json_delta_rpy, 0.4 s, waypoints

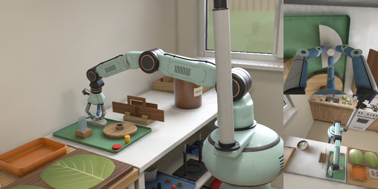R 742 29 49, 18 -10 -98, -50 -86 -1, 31, tips 0 -24 146, 20 12 146, -20 12 146. Base. Camera -477 1252 666, 57 -77 -29, -81 -58 -5

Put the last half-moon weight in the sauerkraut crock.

{"arm": {"position": {"x": -0.1, "y": -0.3, "z": -9.1}, "rotation": {"roll": -0.4, "pitch": 0.0, "yaw": 0.0}, "grip": 0.14, "thumb": {"thumb_x": 0.0, "thumb_y": 5.8, "thumb_z": 0.0}, "index": {"index_x": -5.7, "index_y": -3.0, "index_z": 0.0}, "middle": {"middle_x": 5.7, "middle_y": -2.9, "middle_z": 0.0}}, "base": {"forward": -0.1, "left": -0.1, "turn_left": 0.0}}
